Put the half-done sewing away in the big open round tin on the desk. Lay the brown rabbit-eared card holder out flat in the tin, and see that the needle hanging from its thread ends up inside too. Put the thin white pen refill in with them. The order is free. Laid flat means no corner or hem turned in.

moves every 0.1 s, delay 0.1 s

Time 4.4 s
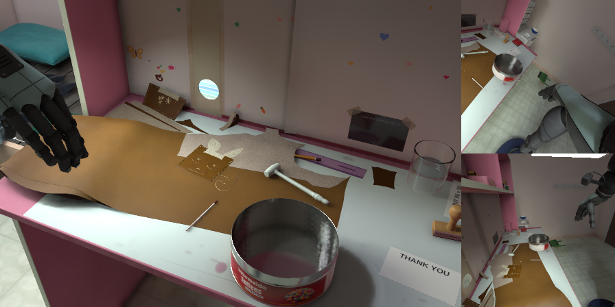C537 R439593380500600500590500457096t515488623i521606624m504606625r487607622l472604602e374510307

hold
Rm500498500
Ri498500500m500481499r500489501l500498501
Ri496500500m500456485r500458494l502476507
Ri495500500m502446462r502437467l506446496
Rm502461457r503452448l507440467
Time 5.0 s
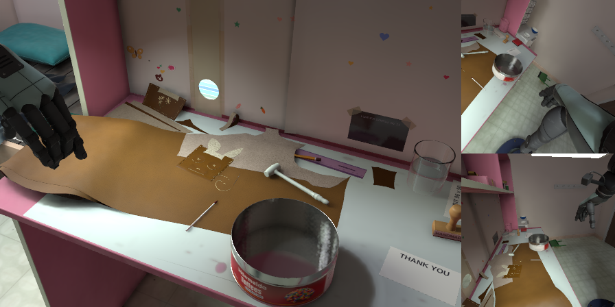C537 R439593380500600500590500457085t515488623i518605624m504570616r487574619l473587608e374510307

Ri498500500m502484471l505464455
Rl501491467
Rm500499494l500501486
Rt500501500i500499500m500500495r500500495l500501495
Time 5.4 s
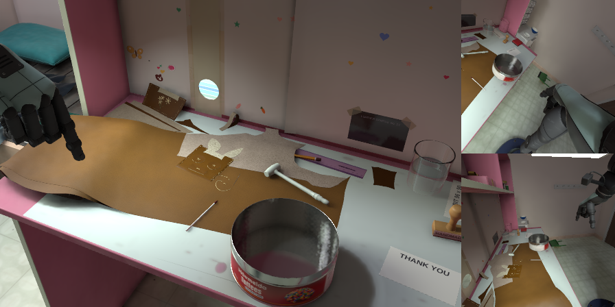C537 R439593380500600500590500457071t515488623i515605624m506543578r490540570l479538563e374510307

R502504503500498500500t500512501i500489501l500501497
R505510507500495500500t500515501i500487501
R509521513500489500500t500513498i500485494
R513530519500484500500t500511492i500486486
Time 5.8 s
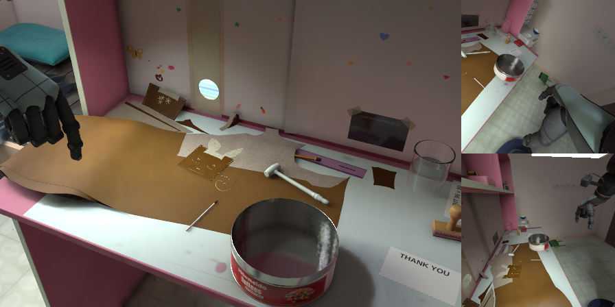C537 R440595381500600500592500460052t515501624i515593625m506543574r490540566l478539560e375510308

R517538524500480500500t501512484i501488484
R519541527500478500500t501510486i501490490
R520543529501477500500t500511490i501490496
R520544530501477500500t501511496i501490499
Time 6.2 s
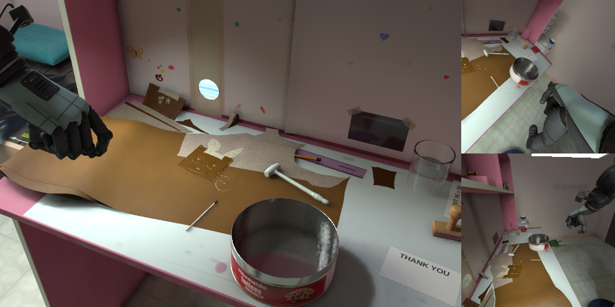C537 R445607389500600499598500481029t516516609i516575608m506543574r490540566l478539560e378511314

R521544532501477499500t501506499i501495500
R522543533501477499500t500502500i500497500
R524541537501477499500
R526540540501477500500t500501500
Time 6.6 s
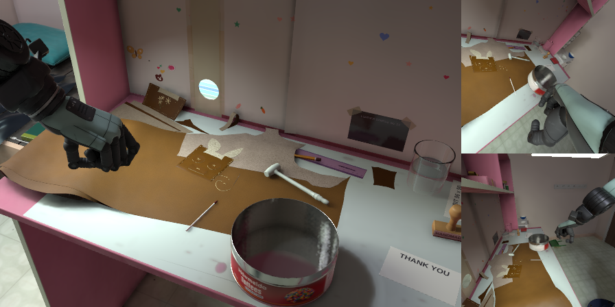C537 R453622399500600499600500508017t517523607i517568608m506543574r490540566l478539560e385515324

R528537544501477500500t500503500i500499500
R530536547501477500500t500501499i500497499
R531532550501478499500t500504498i501494498m500500498r500501498l501500498
R533529552501479499500t500501499i500498499m500501500r500501500l501500500
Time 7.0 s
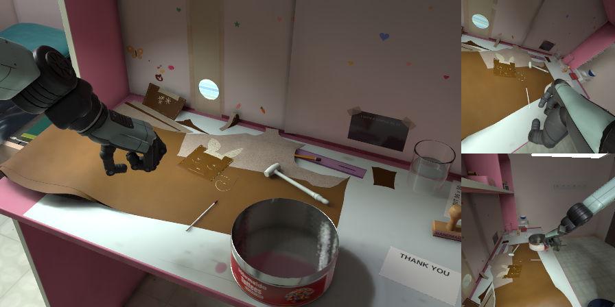C537 R462634414500600500594500534014t517525606i517566607m506543574r490540566l478539560e397523335

R533526553501481499500t501501501i500502501m500500501r500500501
R534524554501481500500
R534523555501482500500t500500501
R534522555501482500500
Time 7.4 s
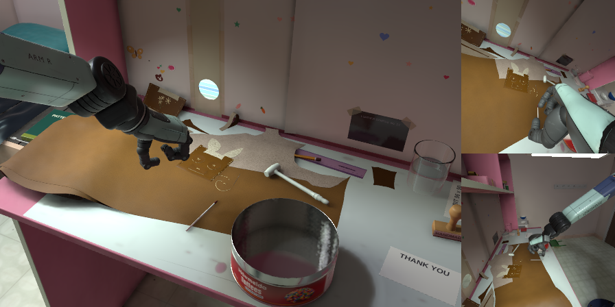C537 R473643431500600499584500554013t518527607i518566608m506543574r490540566l479539560e411535344

R533522556501482499500
R533522555501482499500
R533522555502482500500
R533521553502482500500
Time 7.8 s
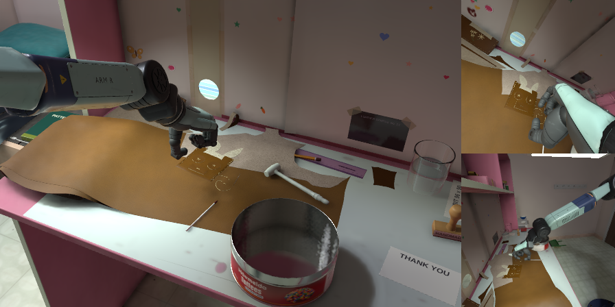C537 R484651449501600499571500571013t517527607i518566608m506543574r490540566l479539560e427555349

R529519546501485500500
R524515536501488499500
R516510523501492500500
R509506512
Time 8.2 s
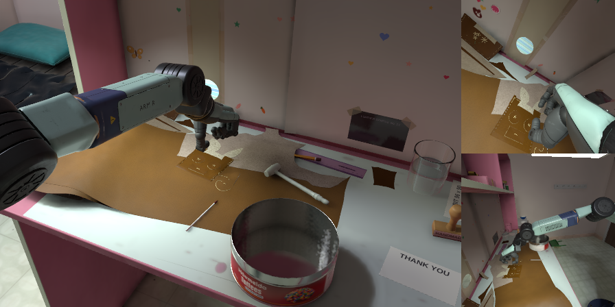C537 R494656464500600500558500582013t517527607i518566608m506543574r490540566l479539560e435581357

hold
hold
hold
R500501500
R500509502
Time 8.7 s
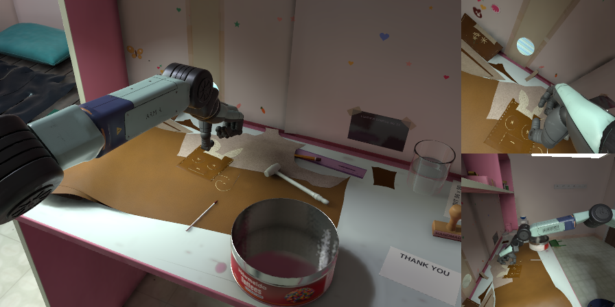C537 R495658466500600501556499583013t517527607i518566608m506543574r490540566l479539560e435589360

R501519504
R501528505500501500500
R501531504
R501525503
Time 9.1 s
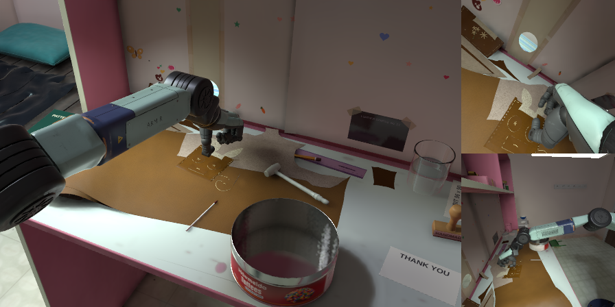C537 R496665467500600501556499583013t517527607i518566608m506543574r490540566l479539560e434595362

R500519502
hold
hold
hold
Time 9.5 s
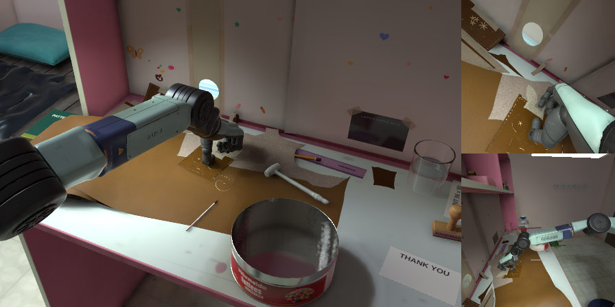C537 R496669468500600501556499583013t517527606i518566608m506543574r490540566l479539560e433599363

Rt500505500i500495500
hold
Ri500495500
Ri501494499
hold
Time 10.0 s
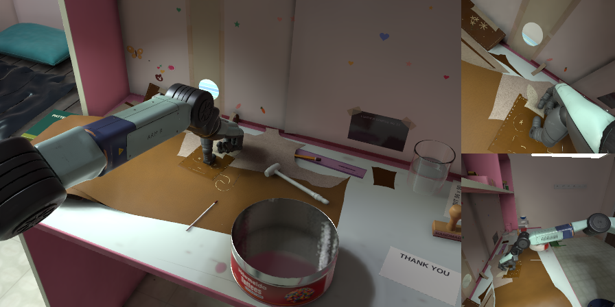C537 R496669468500600501556499583007t517531606i518562608m506543574r490540566l479539560e433599363

Rt501499500i501494499
Rt500497500i500495500
Ri500495500
Ri500495500
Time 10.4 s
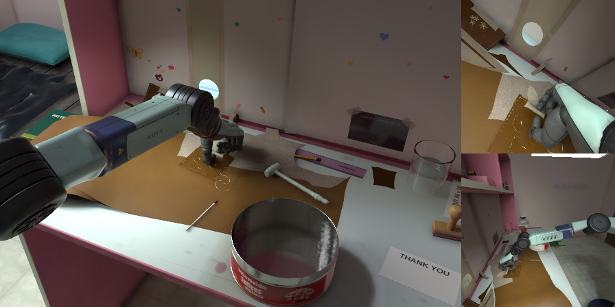C537 R496669468500600501556499583005t517529606i519556608m506543574r490540566l479539560e433599363

Ri501495500
Ri501495499
Ri501495499
Ri500495498
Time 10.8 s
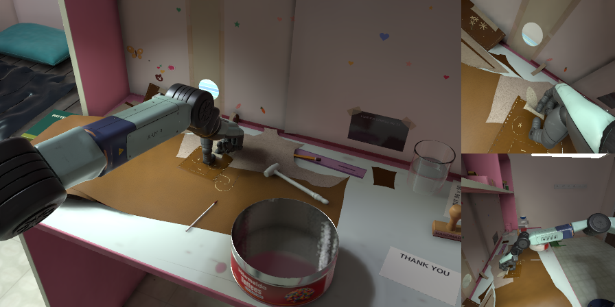C537 R496669468500600501556499583004t517528606i519551608m506543574r490540566l479539560e433599363

Rt501503500i500498499r500500499l500500499
Rt501506499i501496498m500500497r500500497l500500497
Ri501496498
Rt500504499i501496497m500500497r500500497l501500497
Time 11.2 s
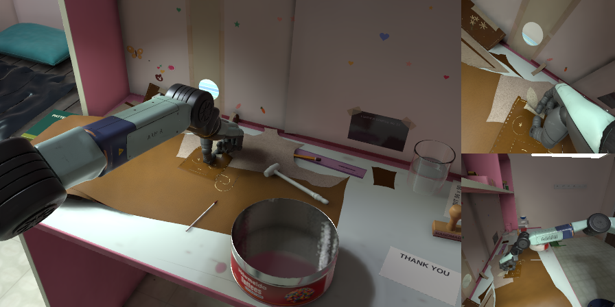C537 R496669468500600501556499583000t518532605i520549607m506543572r490540564l479539558e433599363

Rt500504499i501495497m500500497r500500497
Rm500500497r500500497l500500498
Rm500500497r500500497l500500498
Rt500503499m500500497r500500497l500500498
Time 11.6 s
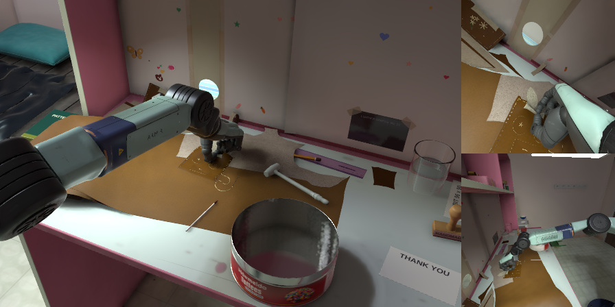C537 R496669468500600501556499583000t518535605i520549607m506543568r491540560l479539555e433599363

Rm500500497l500501498
R500498499i501494496m500500497r500501498l500501498
R500490499
R500480497m500501498r499501498l500501499
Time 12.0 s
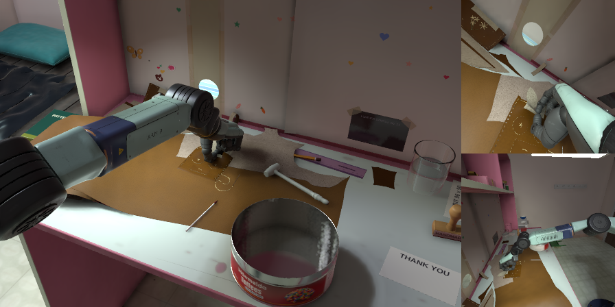C537 R496669468500600501556499583000t518535606i521549607m506543564r491541558l479540552e433598363

R500470495r499501499l500501499
R502459491m500501499
R506449485m500501499r500502499
R510441478
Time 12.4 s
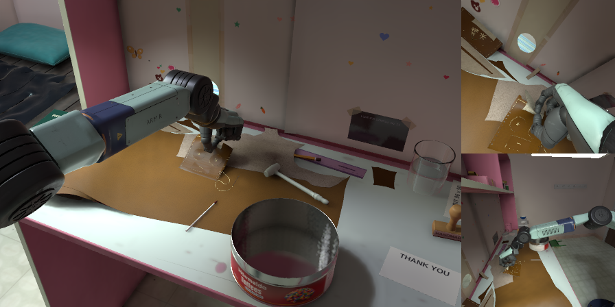C537 R496657465500600501556499583000t518535606i521548607m506545563r490542556l478541551e435587359

R512437474t500503499e511454471
R513436471
R514437469
R515438466
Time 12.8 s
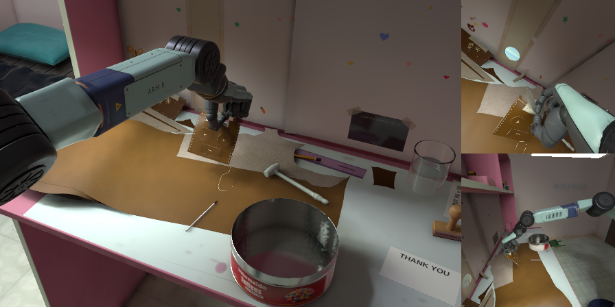C537 R500636456501600501556499583000t518535606i521548607m506545562r490543556l478541551e438572349

R515441464
R516442462
R516443461
R516442460
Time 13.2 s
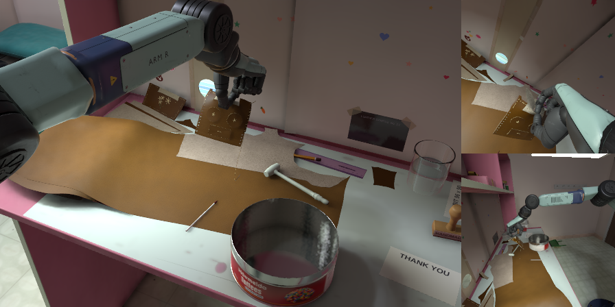C537 R505618445501600501556499583000t518535606i521548607m506545562r490543556l478541551e439562341

R516443460
R517446457
R519452453
R522461446e505482463
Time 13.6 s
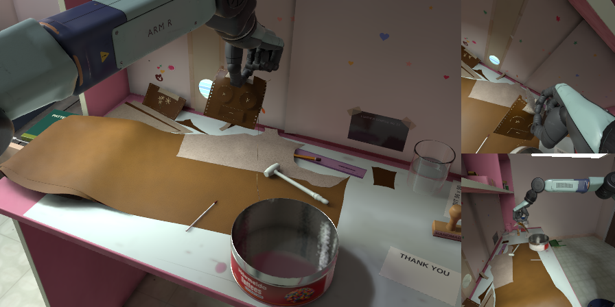C537 R510599431500600501556499583000t518535606i521548607m506545562r490543556l478541551e439553331

R524470442e506485459
R526479439e506487456
R526487438e505489457
R523491443e504492462
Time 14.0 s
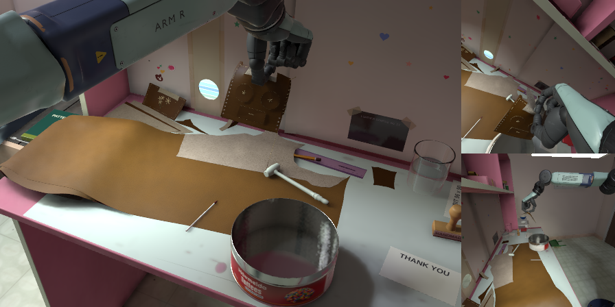C537 R518589412501600501556499583000t518535606i521548607m506545562r490543556l478541551e440547318

R519495453
R513497468
hold
hold
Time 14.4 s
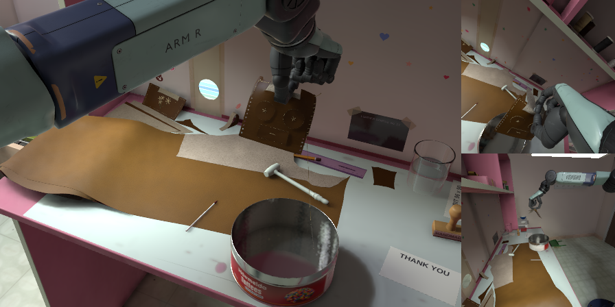C537 R524588397500600501556499583000t518535606i521548607m506545562r490543556l478541551e441545307

R500500499
hold
hold
hold
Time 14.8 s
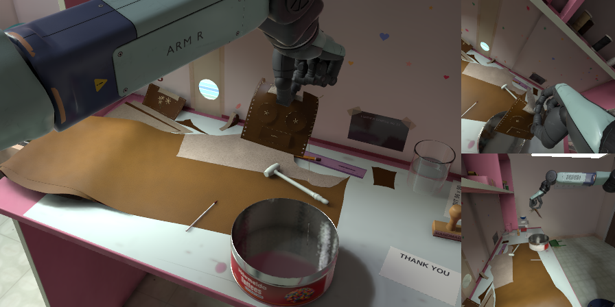C537 R524588396500600501556499583000t518535606i521548607m506545562r490543556l478541551e442545306

hold
hold
hold
hold
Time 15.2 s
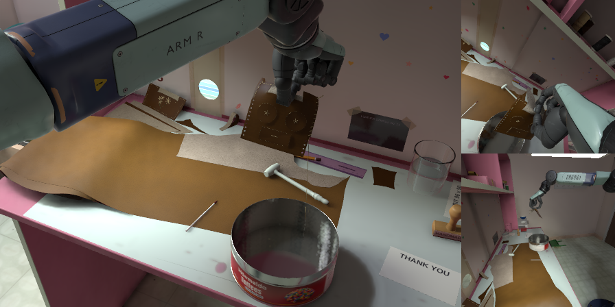C537 R524588396500600501556499583000t518535606i521548607m506545562r490543556l478541551e442545306

hold
hold
hold
hold
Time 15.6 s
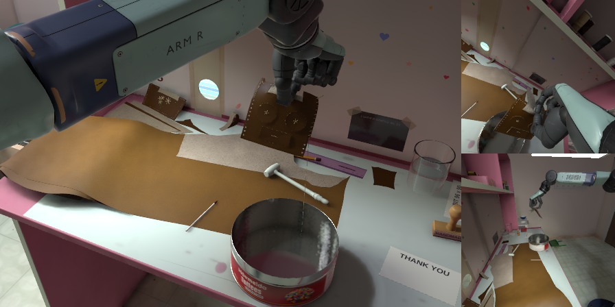C537 R524588396500600501556499583000t518535606i521548607m506545562r490543556l478541551e442545306

hold
hold
hold
hold
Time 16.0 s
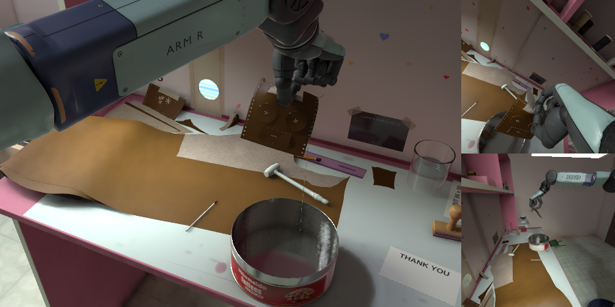C537 R524588396500600501556499583000t518535606i521548607m506545562r490543556l478541551e442545306

hold
hold
hold
hold
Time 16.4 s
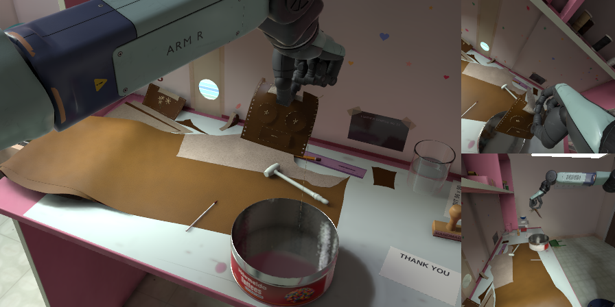C537 R524588396500600501556499583000t518535606i521548607m506545562r490543556l478541551e442545306

hold
R500510500
R501521500
R501535500
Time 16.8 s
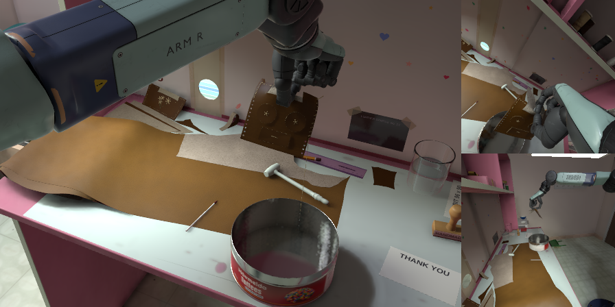C537 R524590396500600501556499583000t518535606i521548607m506545562r490543556l478541551e442545305

R502543498
R503550494
R506554489
R507557485
